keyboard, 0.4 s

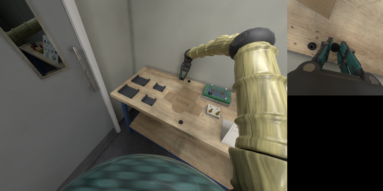R 391 546 824, 0 100 0, -88 0 48, 24. Base. Camera 597, 0 70 72, 100 0 0

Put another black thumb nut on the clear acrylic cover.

> d45 r63 s28 q14 x24
